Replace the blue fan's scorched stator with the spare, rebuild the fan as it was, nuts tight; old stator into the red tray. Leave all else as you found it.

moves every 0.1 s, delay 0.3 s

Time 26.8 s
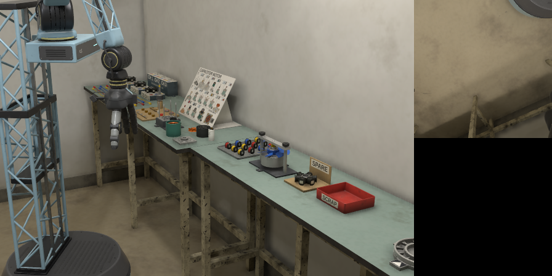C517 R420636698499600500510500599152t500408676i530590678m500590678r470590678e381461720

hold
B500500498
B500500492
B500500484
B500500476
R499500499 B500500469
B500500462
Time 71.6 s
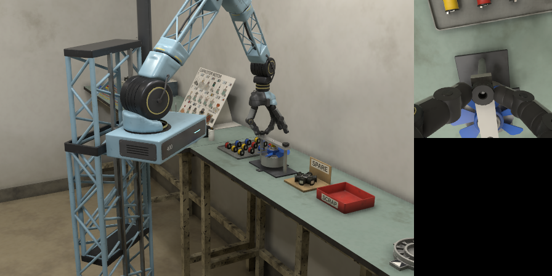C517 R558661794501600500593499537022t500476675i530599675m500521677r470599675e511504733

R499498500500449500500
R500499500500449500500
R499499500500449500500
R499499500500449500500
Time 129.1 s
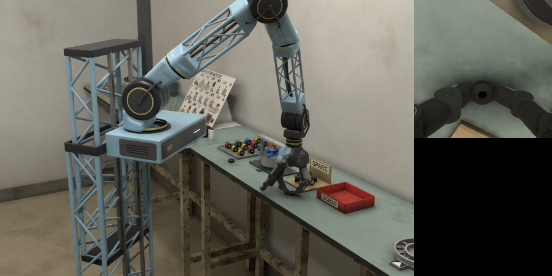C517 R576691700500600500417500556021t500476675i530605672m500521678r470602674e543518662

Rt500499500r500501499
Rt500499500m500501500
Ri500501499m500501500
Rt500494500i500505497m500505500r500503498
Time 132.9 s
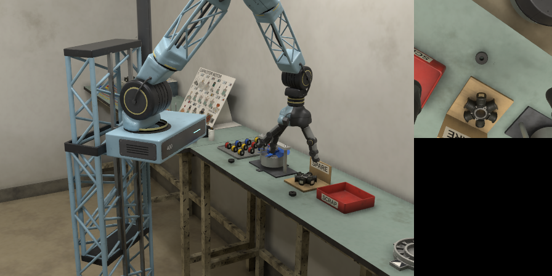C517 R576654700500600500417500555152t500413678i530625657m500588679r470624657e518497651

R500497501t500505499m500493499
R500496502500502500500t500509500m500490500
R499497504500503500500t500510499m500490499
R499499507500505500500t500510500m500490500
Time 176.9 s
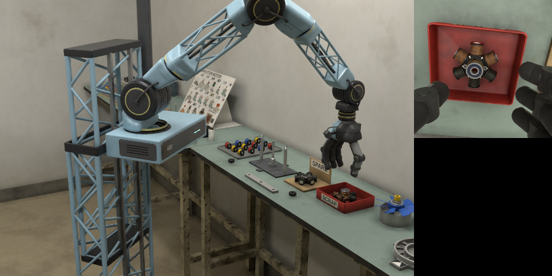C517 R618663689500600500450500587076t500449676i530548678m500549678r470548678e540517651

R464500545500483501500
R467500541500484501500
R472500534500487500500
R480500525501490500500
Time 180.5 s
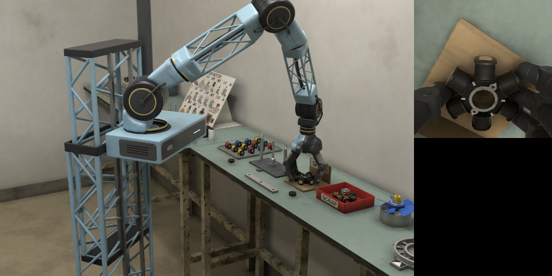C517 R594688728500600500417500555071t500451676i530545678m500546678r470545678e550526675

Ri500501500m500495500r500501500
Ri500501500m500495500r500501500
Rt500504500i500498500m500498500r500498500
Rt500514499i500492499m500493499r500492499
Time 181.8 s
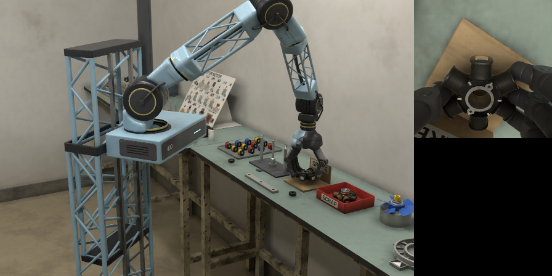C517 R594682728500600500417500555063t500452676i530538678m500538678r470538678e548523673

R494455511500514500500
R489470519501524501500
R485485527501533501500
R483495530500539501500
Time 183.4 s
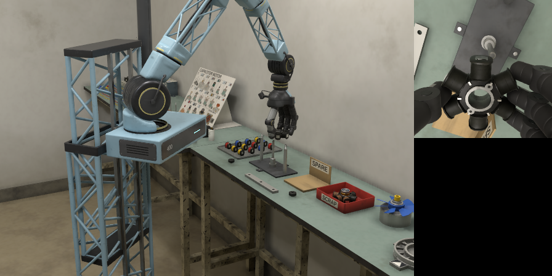C517 R571653768500600500573500569063t500452676i530538678m500538678r470538678e518498710

R498509503500505500500
hold
R499499499
hold
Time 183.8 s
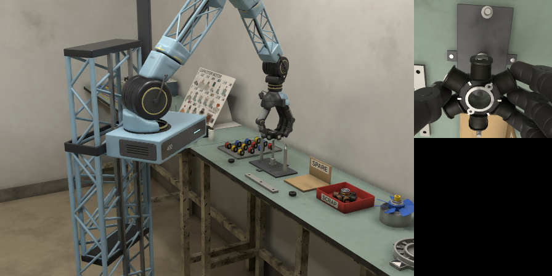C517 R568657774500600500589500545063t500452676i530538678m500538678r470538678e515500719

R500501501
R501509500
R502520501
R502533501
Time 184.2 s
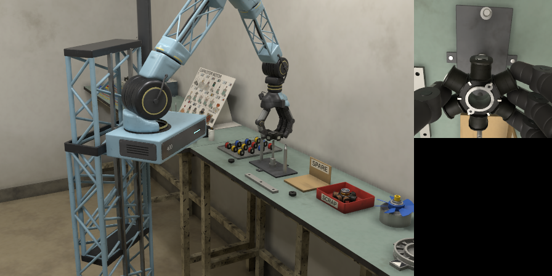C517 R568657774501600500589499545063t500452676i530538678m500538678r470538678e515500720

R501538500
R499536499
R499530500
R500525500
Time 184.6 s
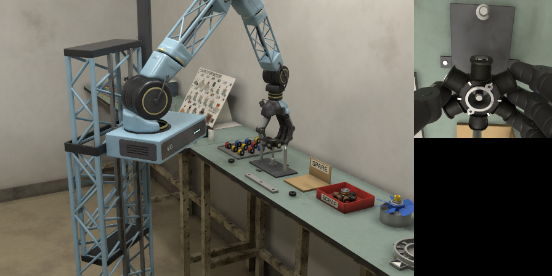C517 R568668774500600500589500545063t500452676i530538678m500538678r470538678e519505723

R500521499
R500518499
R499515500
R499508500
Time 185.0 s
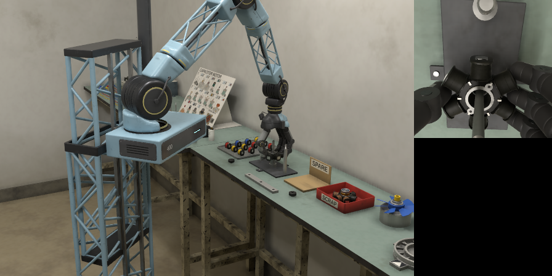C517 R568681774500600500589500545063t500452676i530538678m500538678r470538678e525513729

R500502500
hold
hold
R500499500
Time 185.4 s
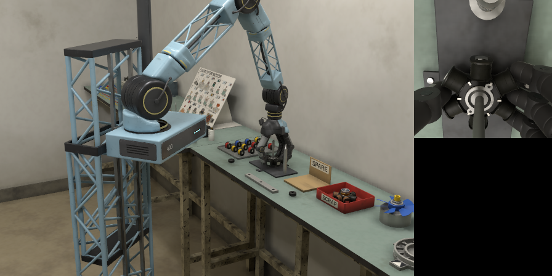C517 R568686774501600500589499545063t500452676i530538678m500538678r470538678e528517731

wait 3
R500500500t500522496i500487498m500488498r500488498
Rt500509499i500495499m500495499r500495499
Rt500499500i500501500m500501500r500501500
hold
Ri500501500m500501500r500501500
Rt500499500i500501500m500501500r500501500
Rt500498500i500502500m500503500r500502500
Rt500493500i500508500m500509500r500508500
Rt500489500i500513500m500516500r500513500
Rt500489500i500511500r500511500
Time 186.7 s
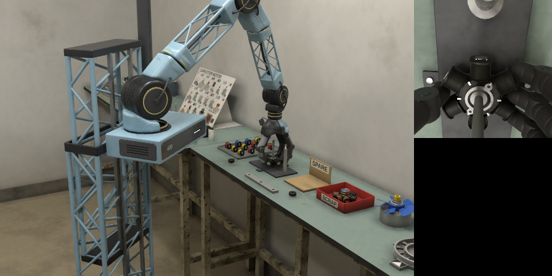C517 R569686774501600500589500545066t500450676i530540678m500539678r470540678e528517731

Rt500494500i500506500m500506500r500506500
Rt500501500
Rt500504500m500498500
Rt500505500
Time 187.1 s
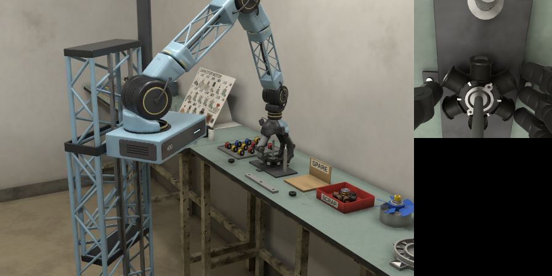C517 R569686774501600500589499545090t500440676i530551678m500554678r470551678e528517731

Rt500504500
Rt500503500
hold
R499492500
R499483500t500501500
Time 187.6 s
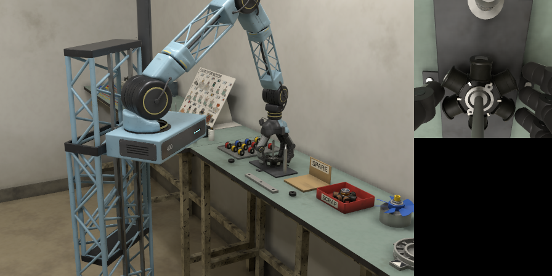C517 R569686774501600500589499545085t500444676i530552678m500553678r470552678e528517731

R499469499
R499459499
R500454500
R500455500
R501464500
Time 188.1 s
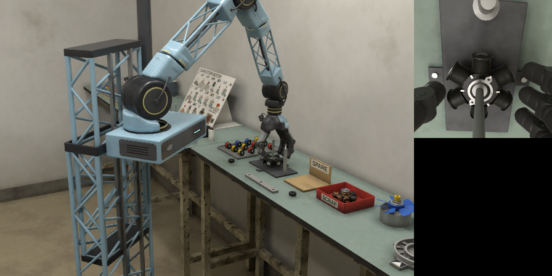C517 R568679774501600500589499545084t500445676i530552678m500552678r470552678e525512728

R500475500
R500487500
hold
hold
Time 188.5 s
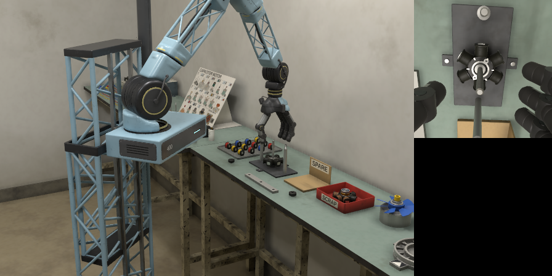C517 R568661774501600500589499545084t500445676i530552678m500552678r470552678e517502721

R500500500
hold
Rt500497502i500508501m500504501r500508501
Rt500485504i500531499m500515503r500531500
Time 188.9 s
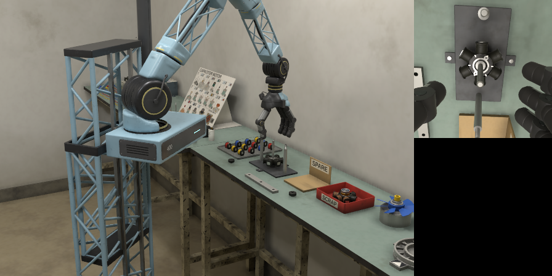C517 R568658774501600500589499545084t500445676i530552678m500552678r470552678e515500720

Rt500472503i500549493m500528502r500544496
Rt500468499i500554485m500532498r500558482
Rt500478498i500537485m500524497r500544480
Rt500487497i500521488r500524485
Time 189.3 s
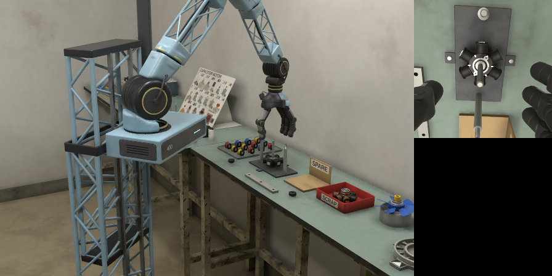C517 R568658775501600500589499545101t500437678i530570679m500562681r470570680e515500720

Rt500493498i500513490r500511491
Ri500510492
Rt500499499m500499500
R500497499t500504500m500495500
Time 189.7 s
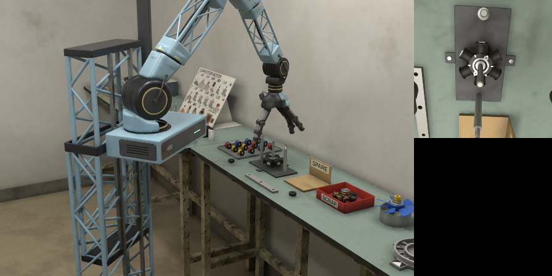C517 R568658775501600500589499545152t500411677i530616664m500591678r470619661e515500720

R501494498t500507500m500492500r500501499
R502493496t500509500m500490500
R503495494t500510499m500490499
R506497491t500509499m500490499
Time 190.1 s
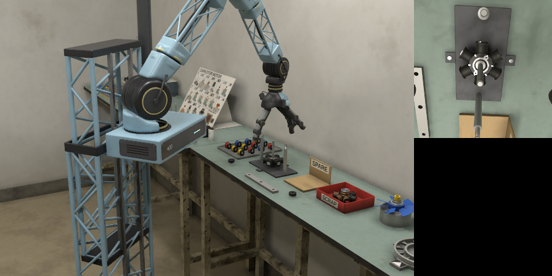C517 R568657774501600500589499545152t500411676i530624657m500587679r470624658e515500720

R508499487t500508499m500490499
R510499484t500506500m500489500
R511500481t500506500m500489500
R513500478t500507500m500489500
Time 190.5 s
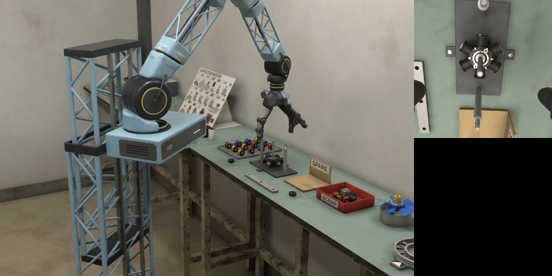C517 R570655771501600500589499545129t500422676i530624657m500574678r470625657e515499718

R514500476t500508500m500489500
R516499475t500508499m500488500
R516499475t500508500m500488501
R516500474t500509500m500488497
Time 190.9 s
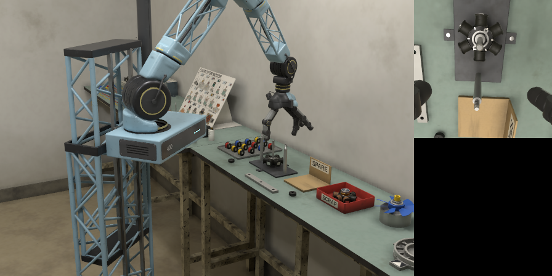C517 R575655763500600500589499545108t500429676i530624657m500561678r470625657e517499713

R516500474t500509500m500488491
R516500474t500510500m500488486
R515500474t500509500m500490485
R515500474t500509500m500490490
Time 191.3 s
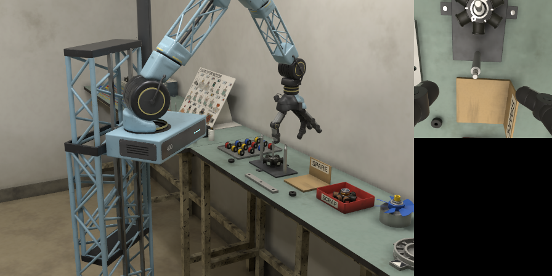C517 R582655752500600500589499545085t500438676i530624657m500546677r470625657e519499707

R516500474t500510495m500490495
R516500474t500511490m500497499
R516500474t500511486m500496500
R515499474t500511486m500497500
